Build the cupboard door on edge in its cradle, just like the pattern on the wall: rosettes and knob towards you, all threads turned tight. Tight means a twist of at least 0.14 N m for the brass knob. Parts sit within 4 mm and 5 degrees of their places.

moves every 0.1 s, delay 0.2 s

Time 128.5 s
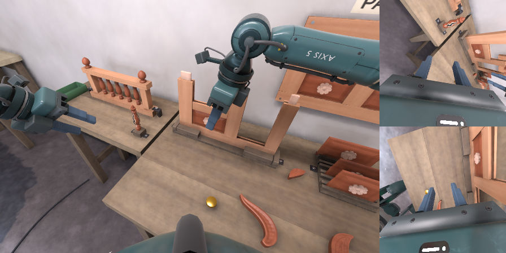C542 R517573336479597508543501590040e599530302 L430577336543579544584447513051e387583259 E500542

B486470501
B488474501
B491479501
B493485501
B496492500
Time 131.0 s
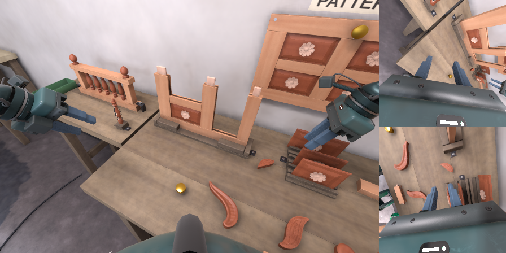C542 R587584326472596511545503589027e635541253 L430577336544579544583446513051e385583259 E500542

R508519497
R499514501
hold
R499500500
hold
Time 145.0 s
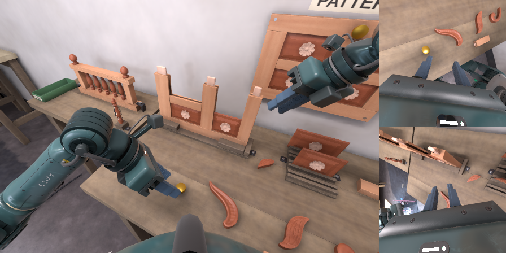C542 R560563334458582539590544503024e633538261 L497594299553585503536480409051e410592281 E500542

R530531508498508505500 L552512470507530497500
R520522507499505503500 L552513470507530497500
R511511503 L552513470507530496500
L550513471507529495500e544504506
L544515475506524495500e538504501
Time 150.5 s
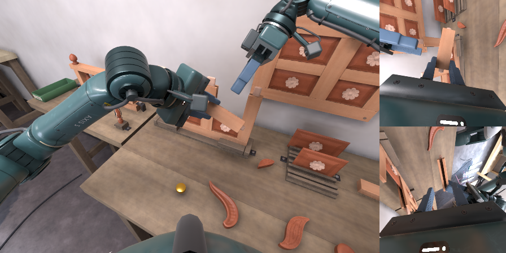C542 R528551338450582471479456413044e602525299 L514559337566559547450581469031e415567301 E500542

hold
hold
hold
R499507497500501499500
R498514493501502499500
R495519491
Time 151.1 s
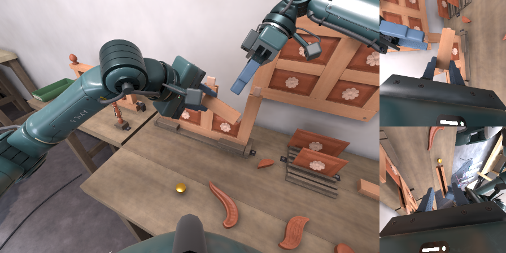C542 R528551338450582471480456412044e602525299 L513557339566558548450582471031e415566301 E500542

R492520491
R490519493
R491516495
R495509497
hold
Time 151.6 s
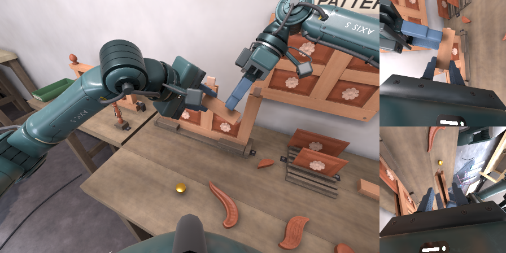C542 R524560334450582472478457412044e605529298 L513557339566558548450582471031e415566301 E500542

R500500500
R500500500500501500460
R500500500500501500460
R500500500500500500460
R500500500500499500464
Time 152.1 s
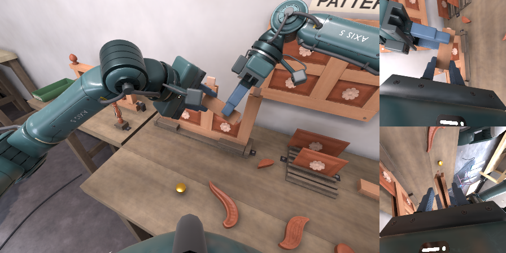C542 R524562333450582473477457413036e605529298 L513557338566558548450582471031e415566301 E500542

hold
hold
hold
hold
L500500500500500500520
hold
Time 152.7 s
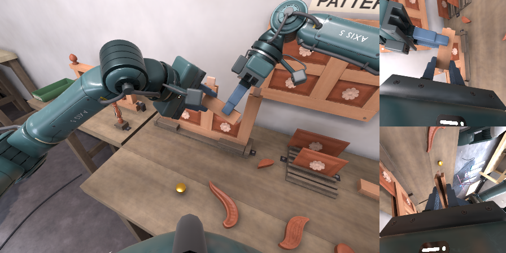C542 R524562333450582472478457412019e605530298 L513557338566558548450582471031e415566301 E500542

hold
hold
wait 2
L497498498
L490492493
L483486488
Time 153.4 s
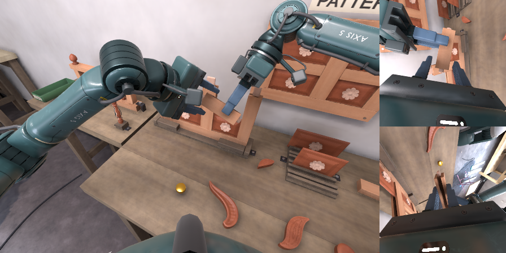C542 R524562333450582472478457412019e605530298 L513557338566558548450582471051e414566301 E500542

L477481484500499499500
L472480481495495497500
L468482479487489493500
R501499505502500498500 L467485479481483490500
R503497513505500496500 L466488479476478487500
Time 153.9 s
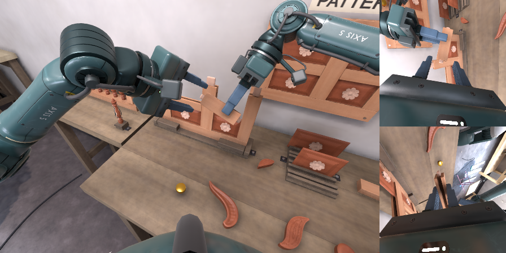C542 R524562333450582472478457412019e605530298 L502549331565558549454582465051e405562298 E500542

R507493524509500492500 L465490480474476486500
R511489536513500487500 L465494483473475485500
R515484546515501483500 L465497486474474485500
R519479551515504480500 L465500489474474486500
R522478548512507479500 L465503492475474486500e480504479
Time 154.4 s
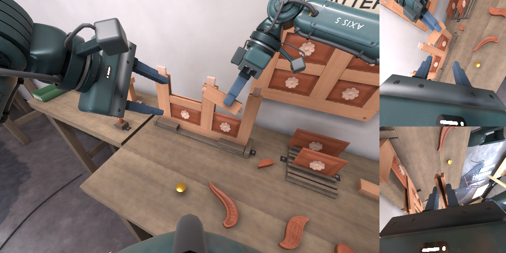C542 R527559345462591485473474407019e597522301 L484544320561563548496563423051e395561291 E500542

R523480540509510480500 L466506496476473486500
R519490527505509484500 L465510499476473486500
R511505512 L466513502477472486500
R504512503501501497500 L466516505477472486500
R501509500 L466519509478472486500
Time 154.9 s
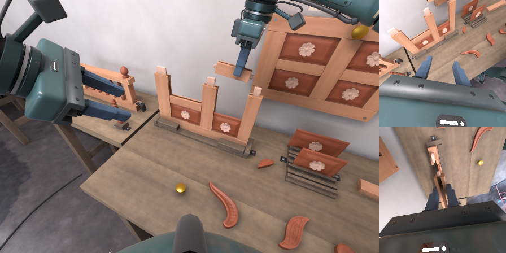C542 R537550365492600503457499410019e584513305 L466547317555569547548520415051e384563277 E500542

L465522512478472486500
R499500500 L465526515478471486500
L466529518479471487500e491507472
L466532522480470487500
L466534524481470487500
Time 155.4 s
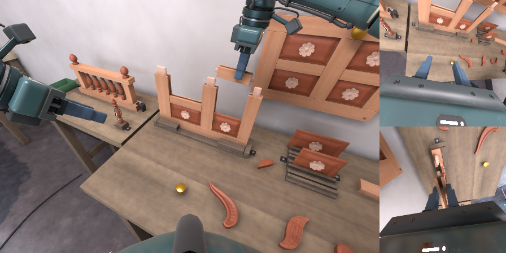C542 R537553365493600504457500410019e585514305 L448558323550574546583474451051e376566260 E500542

L468535524482472488500
L473530521484476490500
L480523517488482493500
L488513510493489496500
L495506504
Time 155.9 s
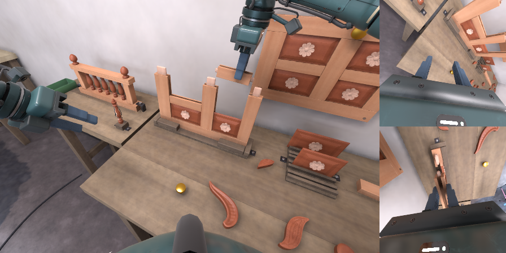C542 R537553365493600503457500410019e585514305 L432574334545578544585448506051e376569253 E500542

hold
hold
hold
hold
R502499498501501500500
R504499497502501500500
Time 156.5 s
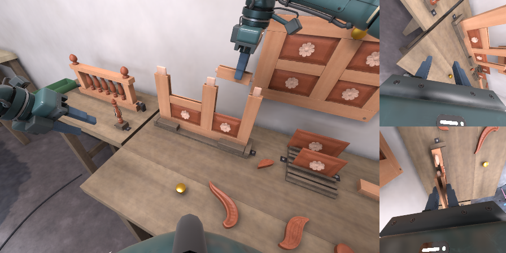C542 R537553365493600503457500410019e585514305 L430577336544579544583447513051e376570253 E500542

R504503498
R502508499
R500512500
R500512500
R500511500
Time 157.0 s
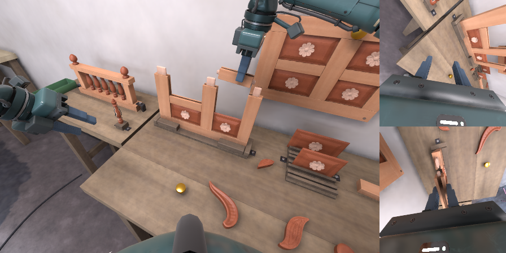C542 R538556364493600505456502410019e588515304 L430577336544579544584447513051e376570253 E500542

R500511500
R500510500
R501508500
R502504499
R503502499
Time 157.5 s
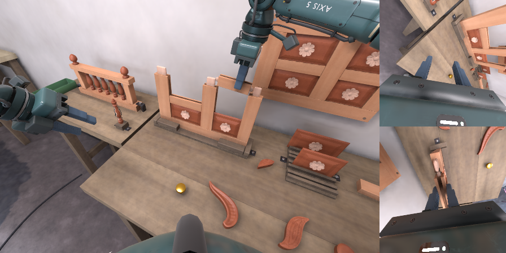C542 R538561364493600505456502410019e589518304 L430577336543579544584447513051e376570253 E500542

R502502499500500499500
R501503500
R500503500
R499504500499500499500
R499505500499500497500
